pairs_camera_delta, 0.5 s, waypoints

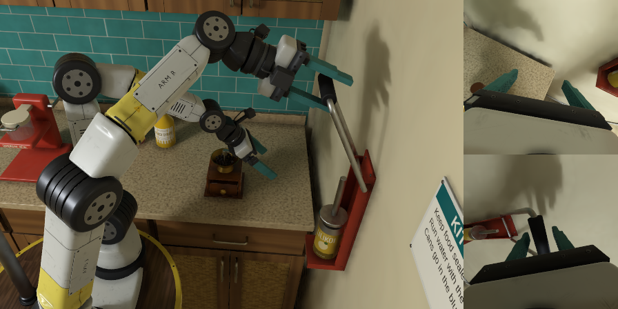R 202 -119 763, 92 35 19, 39 -68 -62, 56. L 110 24 1230, 65 50 57, 18 63 -75, 110. Camera 1026, 2 -77 -64

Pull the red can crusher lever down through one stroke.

R: position x=-8 y=+4 z=+5 rotation rx=+0.0 ry=+0.2 rz=-0.3 grip=-34 | L: position x=+0 y=+0 z=+0
